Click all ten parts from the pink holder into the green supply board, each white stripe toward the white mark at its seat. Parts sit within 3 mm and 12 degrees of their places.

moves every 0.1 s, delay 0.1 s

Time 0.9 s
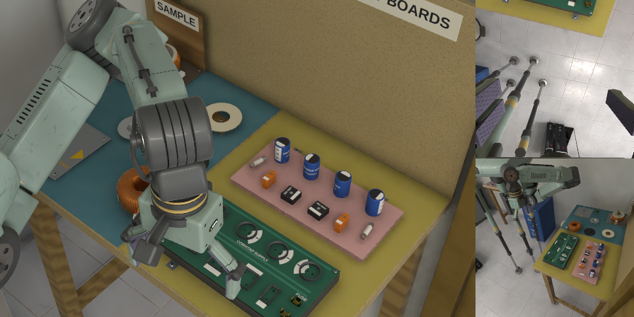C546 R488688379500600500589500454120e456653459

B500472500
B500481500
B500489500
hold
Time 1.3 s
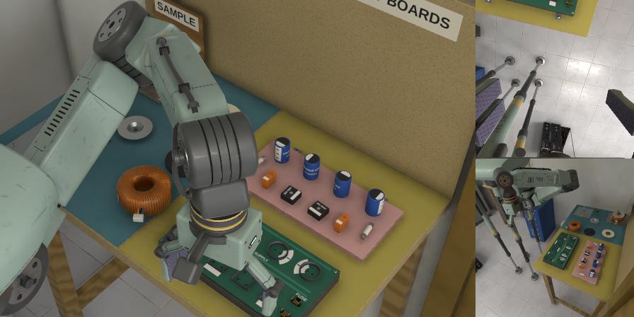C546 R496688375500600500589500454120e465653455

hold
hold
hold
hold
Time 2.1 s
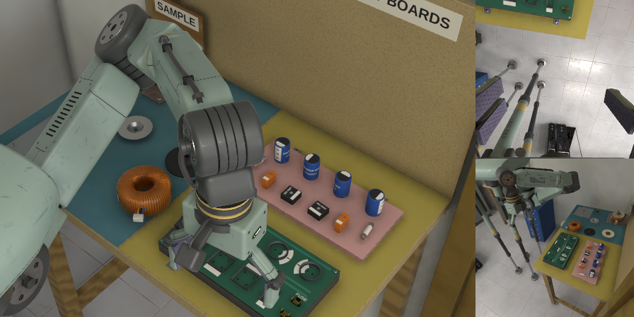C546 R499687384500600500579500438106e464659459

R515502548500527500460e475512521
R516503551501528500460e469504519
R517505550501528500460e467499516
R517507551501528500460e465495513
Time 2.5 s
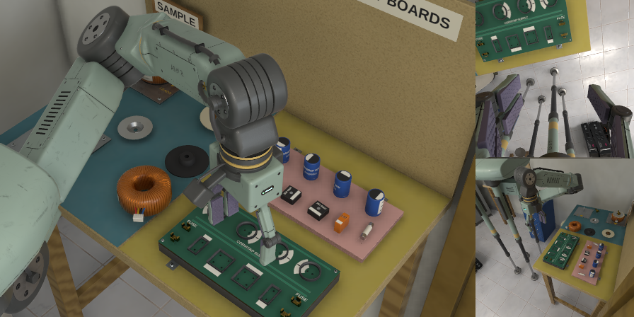C546 R506689405500600499548500412070e452662467

R516509551500528499467e471500511
R516511551500528499500e476505510
R517514549501528499500e480503507
R517516548501527500500e485505506
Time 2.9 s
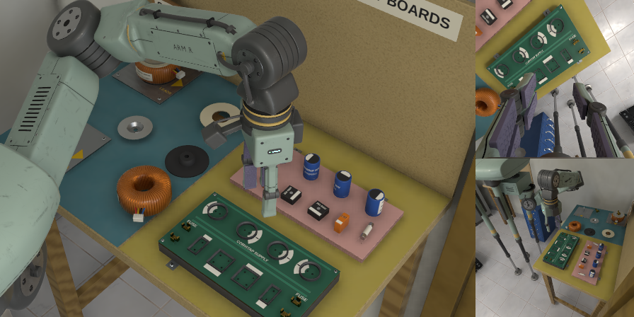C546 R512693424500600499513499401041e441663471

R516518548501527500500e488506506
R515521548501526499500e490508506
R515524546501526499500e493513506
R514527543500524499500e495509504
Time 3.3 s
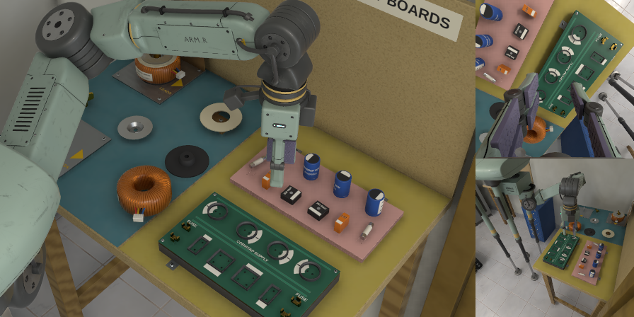C546 R519703446500600499471499404042e437667474

R514532541501523500500e497510504
R513536538501521499500e499518506
R512542533501519499500e501526507
R510545528501516499500e500528507
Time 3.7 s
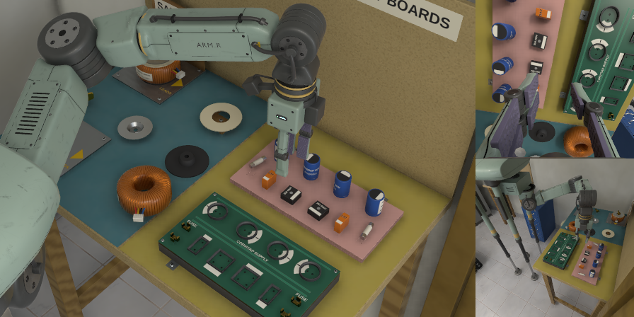C546 R524719462500600500445499417042e436675476

R507547520501512500500e499527506
R505546513500508500500e500523504
R503538507
R501525503501501499500
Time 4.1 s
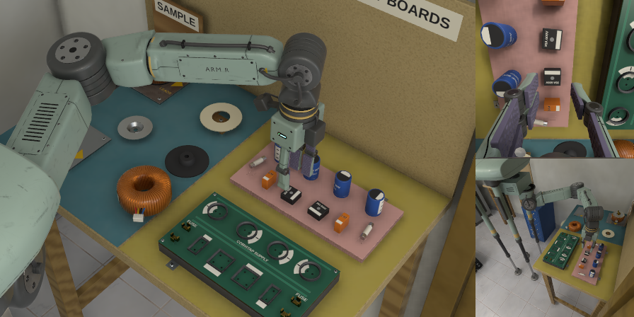C546 R525735467499600499437499423042e437685478

R500512500
hold
R501500500500500500500
hold
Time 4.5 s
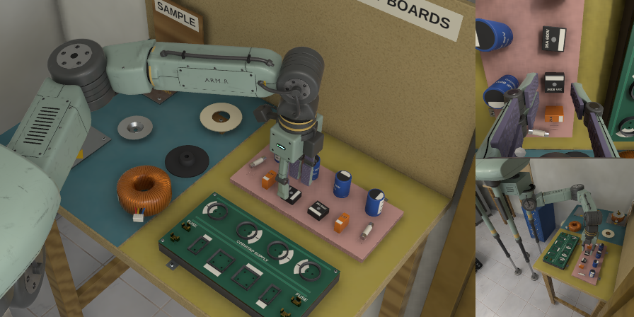C546 R525738467500600500437500423042e436687478

hold
R500505500
R500509500
R499512500
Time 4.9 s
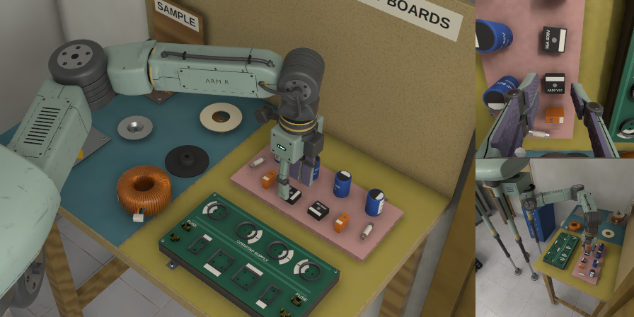C546 R525741467500600500436500423042e436688478

R500510500500500500460
R500507500
R500504500
hold
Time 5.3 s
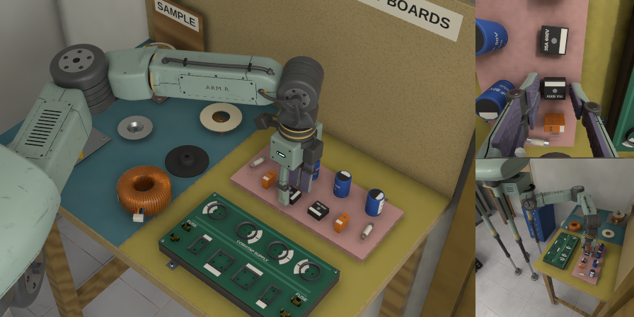C546 R525743467500600500436500423031e436690479

hold
hold
hold
hold
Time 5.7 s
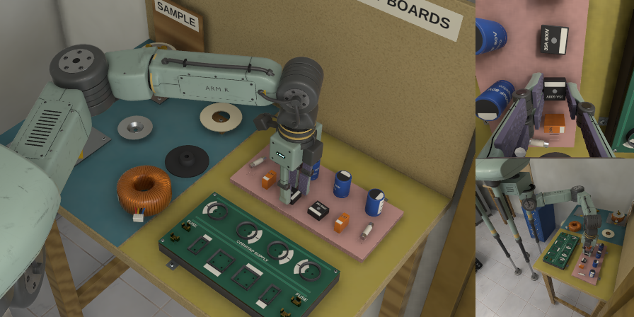C546 R525743467500600500437500423028e436690479

R500493499
R499485497500498500500
R493481484500485500500e495488500
R486482468500470500500e491484500
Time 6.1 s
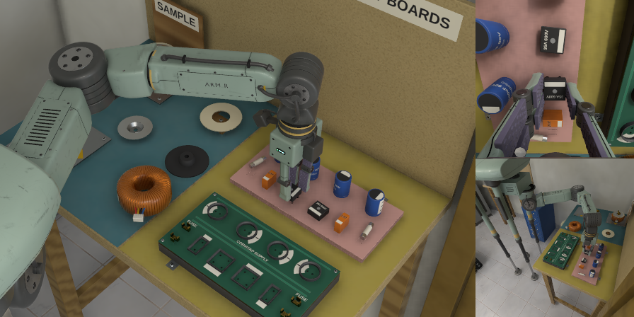C546 R524738464500600500443500418028e435687479

R481486458500462500500e490485500
R480491458499460500500e493487499
R481494457499458501500e495488499
R480496456499458501500e497486498
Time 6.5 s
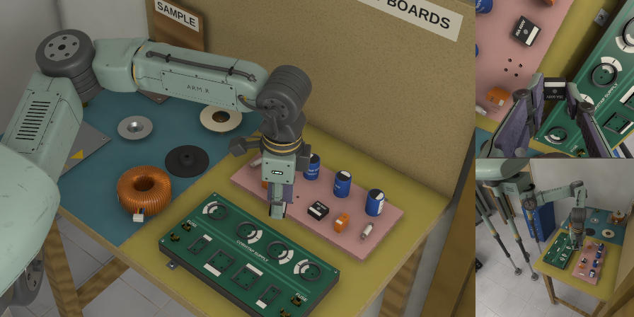C546 R515734444500600501505501400028e432681478

R481498456499459500500e498485497
R480500456499458500500e500484496
R481503457499459500500e503485496
R483504462499463500500e505485495
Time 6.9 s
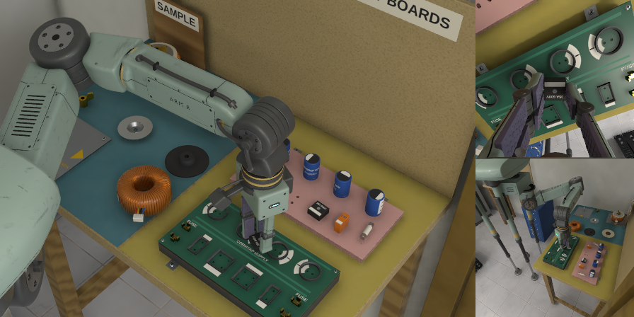C546 R508734428500600501555500416028e432674477

R487506471499472500500
R491507481499482500500
R496505491499491501500
R499502497
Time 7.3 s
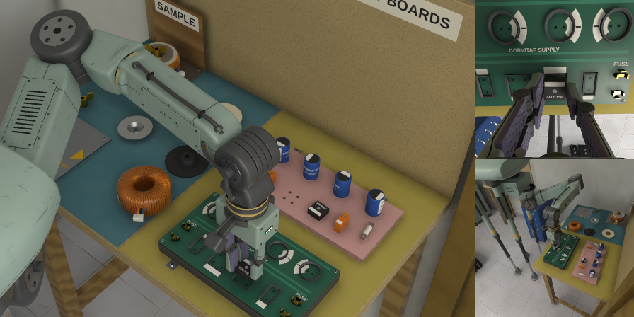C546 R504736419500600500577500436028e434671476

hold
hold
R500503500
R500505500
R500506500500500499500
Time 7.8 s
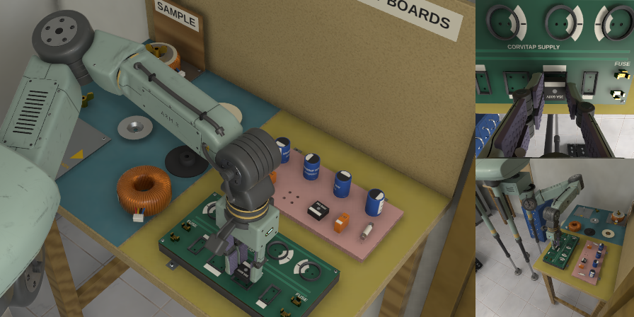C546 R504737419500600500577500436028e434671476

R500506500
R500508501
R500510500
R500513500
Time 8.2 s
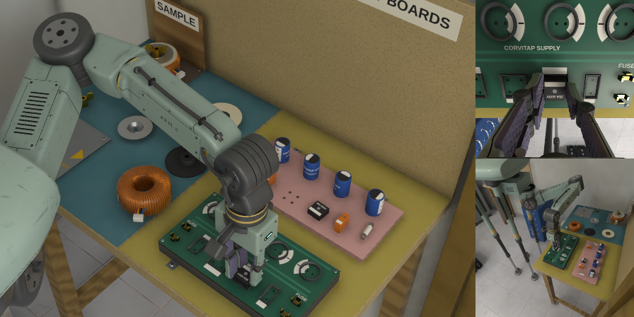C546 R504739419501600500577500436028e434672476

R500516500
R500517500
R501516500
R500509500
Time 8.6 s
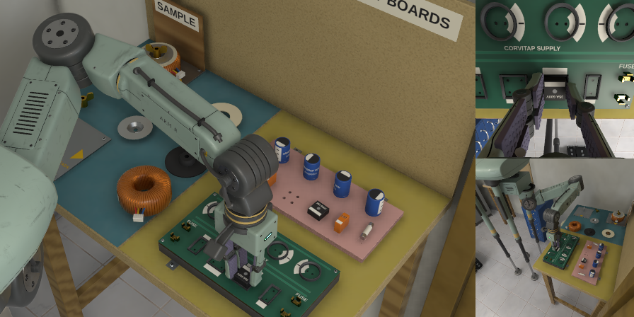C546 R504739419501600500577500436028e434673476

R500502500
R500500500
R501499500
hold
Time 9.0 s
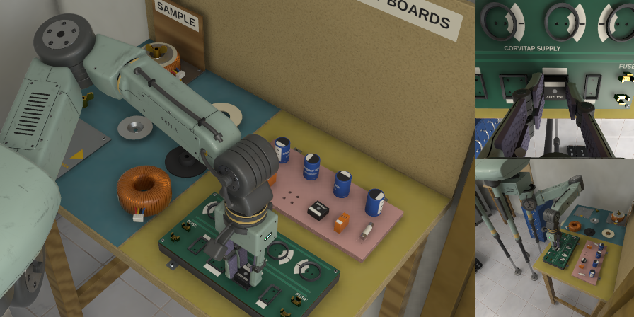C546 R504739419501600500577500436028e434673476

hold
R500500500
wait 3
R500500500500500500510
hold
hold
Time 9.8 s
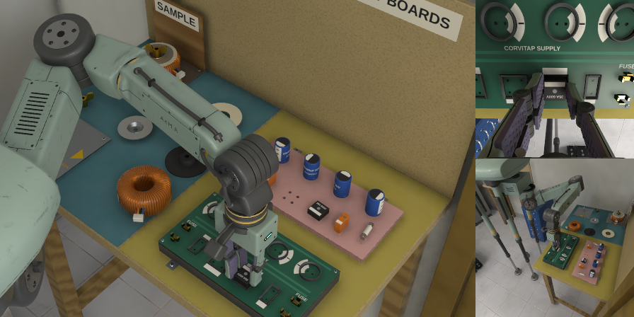C546 R504739419501600500577500437034e434673476

hold
hold
hold
R500493500
R503487503500500500503
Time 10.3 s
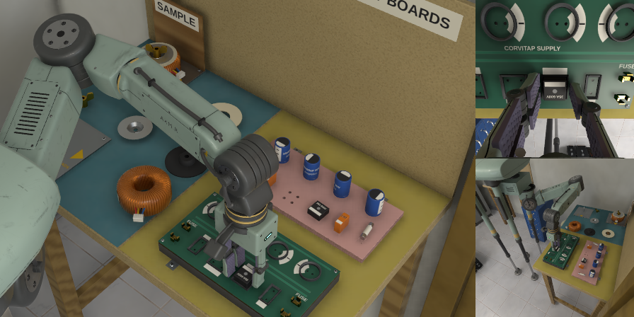C546 R504739419500600500577500436038e434673476

R516488519500501501500
R531494536500503501500
R538498543500503500500e509506500
R537499542500503499500e511506499
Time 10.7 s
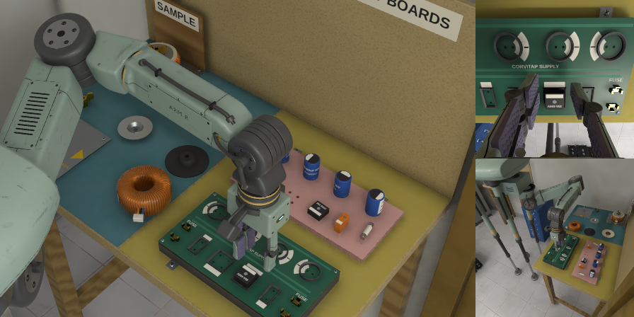C546 R513735429500600500576500435041e436674476

R536500541e514506498
R536502542500503500500e518507497
R535504540501503500500e521507496
R533505537501502499500e520508496
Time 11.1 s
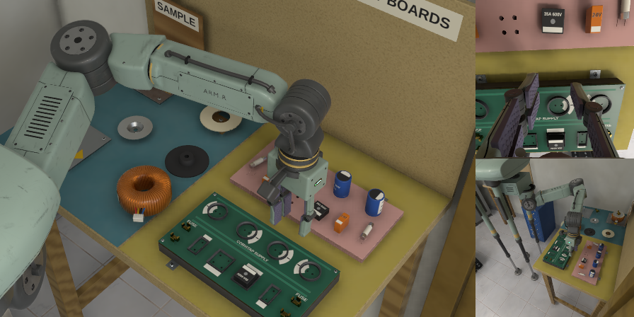C546 R530735449499600499573500431041e443677475

R525508529501502499500e515507497
R516509519
R508505508
R503502503
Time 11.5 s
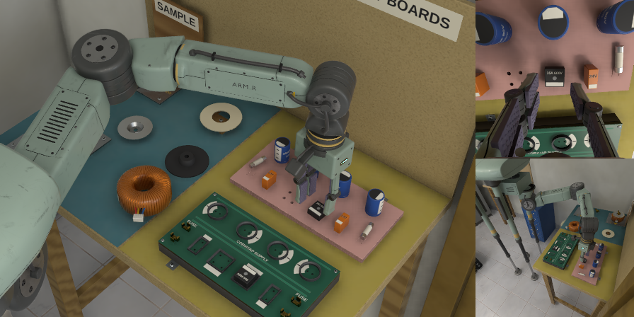C546 R537738457500600499572500430041e448679474

hold
hold
R500505500
R500509500
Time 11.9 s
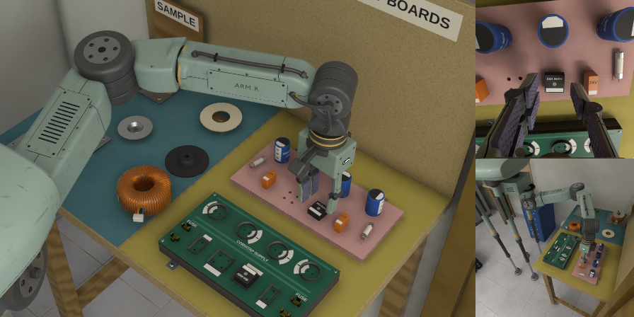C546 R537739458500600500572500430041e448680474

R500512500
R500511500500500500460
R500507500
R500504500
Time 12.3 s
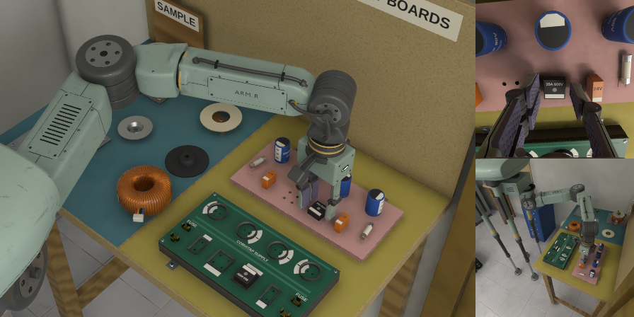C546 R537743458500600500572500430029e448682474

hold
hold
hold
hold
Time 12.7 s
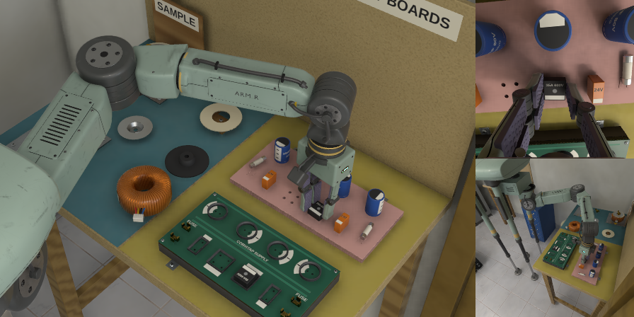C546 R537743458500600500572500430028e448682474

hold
R500494500
R497487498
R485481490500499500500e489486501
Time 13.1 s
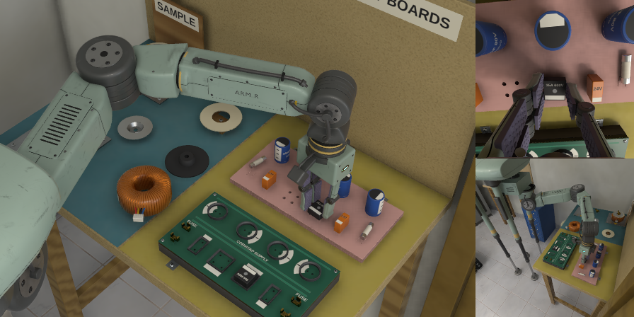C546 R536740457500600500572500430028e448681474

R472481481e477484504
R464485476500498500500e472487505
R461490473e471491505
R460494472499498501500e472493504
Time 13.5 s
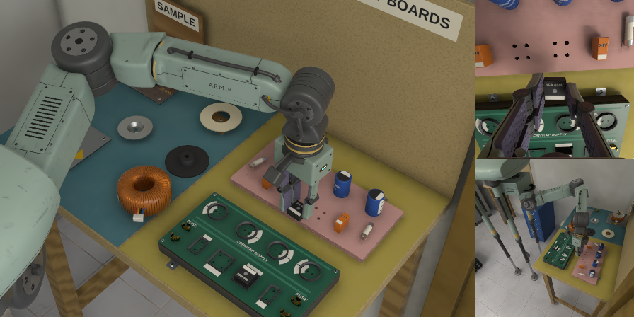C546 R523734448501600501573500432028e437676476

R459496471499497501500e473493503
R458498472e474494502
R458500472499498501500e473496502
R461502473499498501500e476497501
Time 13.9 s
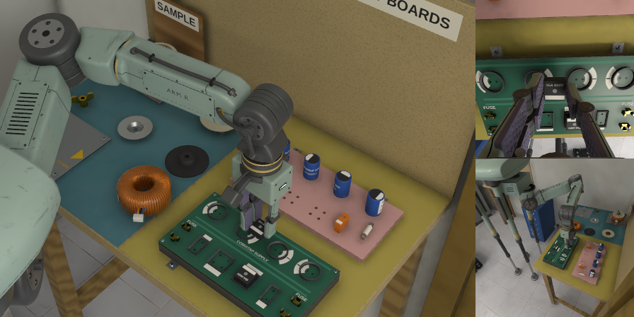C546 R504733435501600500576500435028e425673477

R463505475500498501500
R474506482
R483507488499499500500
R492505494
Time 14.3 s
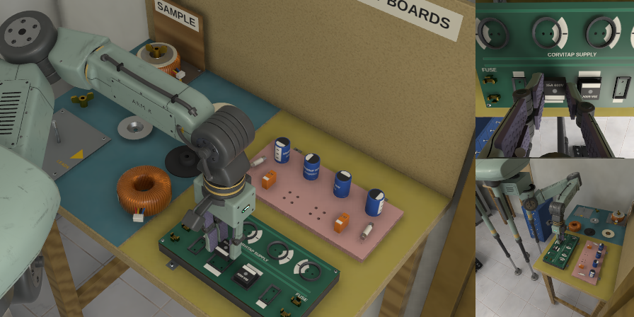C546 R494736428501600500577500436028e418673477

R497502498
hold
hold
R500503500500499500500
R500505500
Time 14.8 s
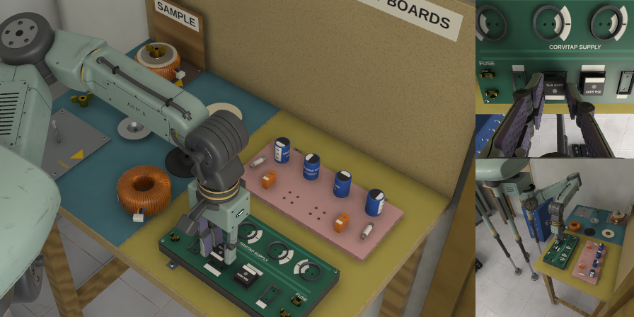C546 R494737428500600500577500436028e418673478

R500506500
R500506500
R500508500
R500510500
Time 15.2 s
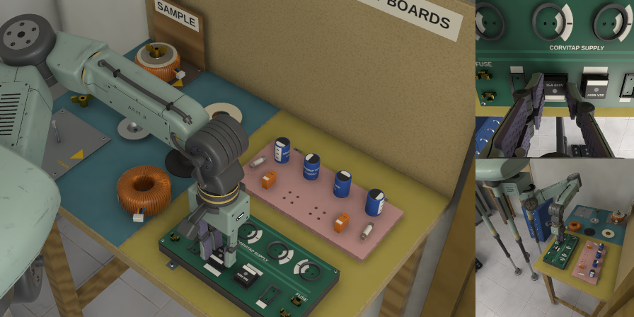C546 R494739428500600500577500437028e418675478

R500513500
R500515500
R500517500
R500516500
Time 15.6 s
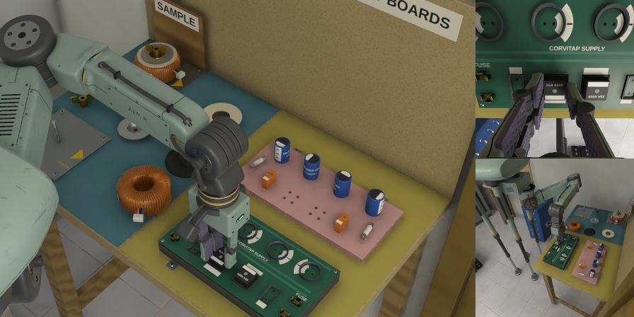C546 R494739428501600500577500437028e419675478

R500509500
R500502500
R500500500e500497499
R500499500
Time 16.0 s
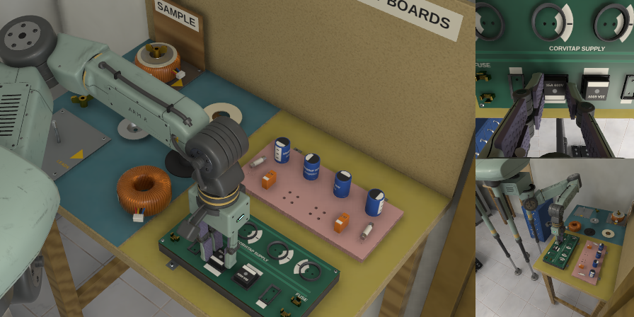C546 R494739428500600500577500437028e418675478

hold
hold
R500498500500500500510
hold
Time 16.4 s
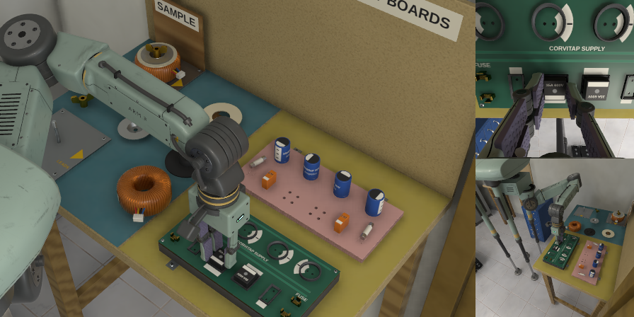C546 R494739428500600500577500437028e418674478

hold
hold
hold
R500501500
hold
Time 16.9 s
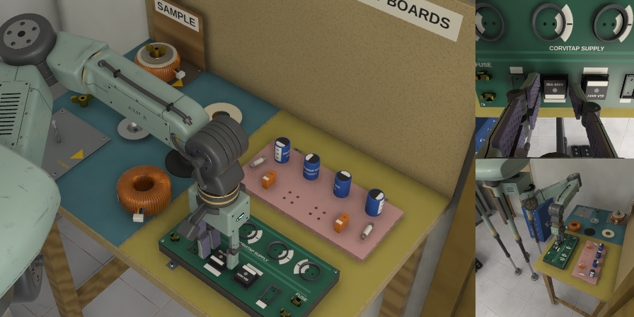C546 R494739428500600500577500437038e418674478

hold
R500500500
R500499500
R500493500
R502488504500500500488
R511488523
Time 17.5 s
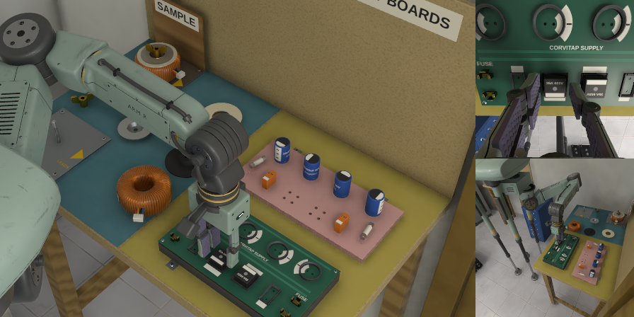C546 R494736428501600500577500437037e418673478

R520492544e497502500
R524496553e499504501
R523498552e503505501
R523499551e507505501
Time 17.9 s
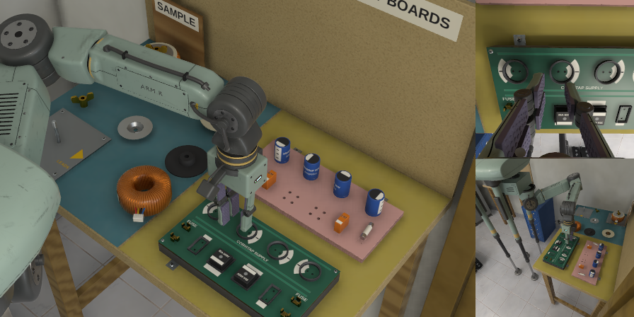C546 R504733451500600499577500437026e417675478

R524500552
R523502550
R521504546
R516505535e513503500
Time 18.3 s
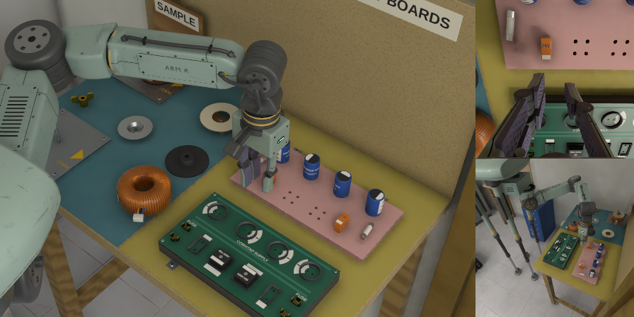C546 R513734471500600499577499437026e422678479

R512505524
R506503512
hold
hold
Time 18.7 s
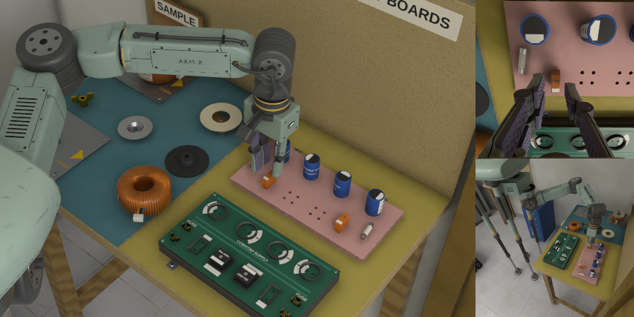C546 R515735476500600500577500437026e425679479

hold
hold
R501506499
R501512499
R501515499500501501500
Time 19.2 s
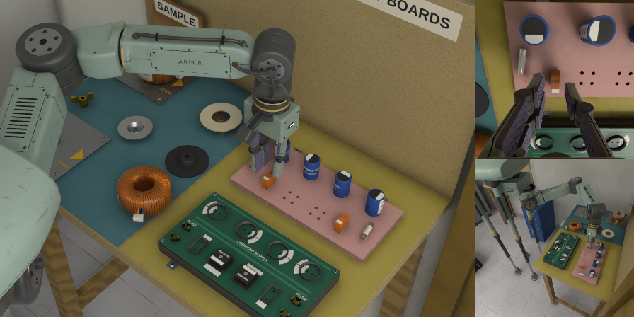C546 R515738475500600500577500437026e425680479

R500513500500501501474
R500509500500500500500
R500505500
hold
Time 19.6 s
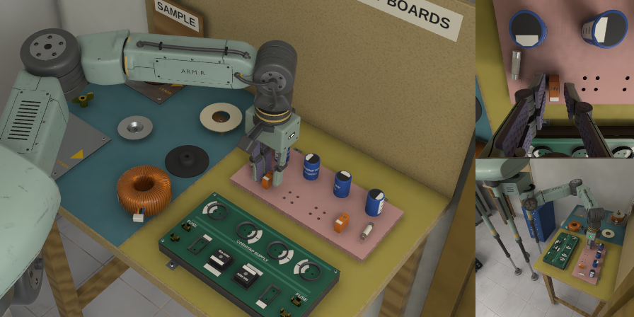C546 R515742475500600500577500436018e425682479

hold
hold
hold
R500492500
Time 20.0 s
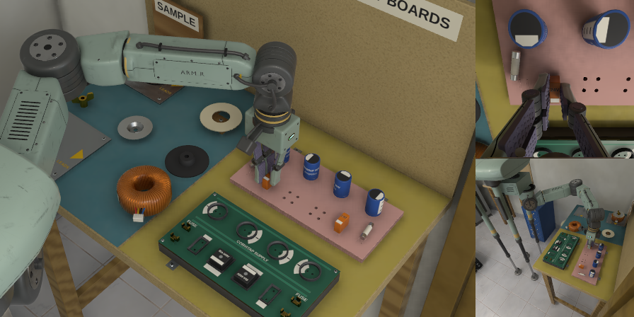C546 R515742475500600500577500436012e425683479

R500484496
R499480476e502485497
R499483454e505483496
R499487444e507488497
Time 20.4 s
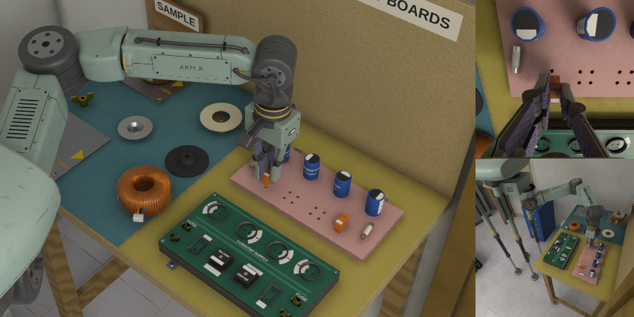C546 R515736469500600500577500436012e426677478

R498491443e511491497
R498495443e515491496
R498497444e518492495
R498499444e521492494
